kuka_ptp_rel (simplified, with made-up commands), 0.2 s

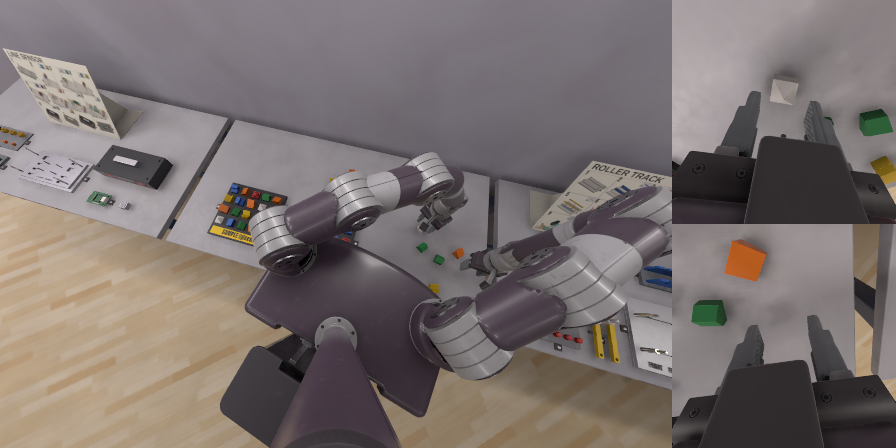R joints 28 57 13 112 -4 -3 -31, 345 -341 72, 1 0 -100, 12 -99 0, 48. L joints -41 74 8 62 0 35 11, 438 -140 61, 0 0 -100, -49 -87 1, 48. Torso joints 886. Base. Camera -7 23 886, 32 17 -93, 47 -88 0

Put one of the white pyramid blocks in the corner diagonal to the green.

L: PTP_REL {A1 0.04, A2 1.48, A3 -0.20, A4 -1.27, A5 0.00, A6 0.04, A7 -0.30}
